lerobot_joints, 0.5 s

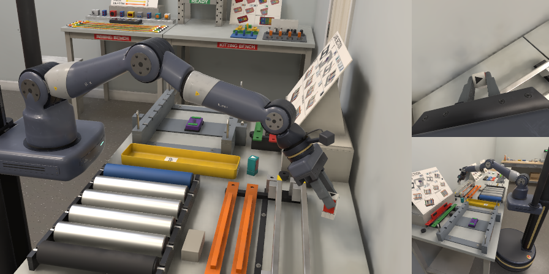R joints 14 76 24 -4 40 5, 848 -211 134, 61 -20 -77, -31 -95 1, 26. Torso joints 570. Base. Camera 694 -1092 666, -14 90 -42, 99 17 3
{"j1.pos": 14.3, "j2.pos": 75.9, "j3.pos": 23.9, "j4.pos": -3.9, "j5.pos": 40.4, "j6.pos": 5.4, "grip.pos": 24, "t1.pos": 570.2, "forward.pos": 0.0, "left.pos": 0.0, "turn_left.pos": 0.0}

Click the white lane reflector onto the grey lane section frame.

{"j1.pos": 14.3, "j2.pos": 75.9, "j3.pos": 23.6, "j4.pos": -3.9, "j5.pos": 40.7, "j6.pos": 5.4, "grip.pos": 1, "t1.pos": 570.2, "forward.pos": 0.0, "left.pos": 1.7, "turn_left.pos": 0.0}
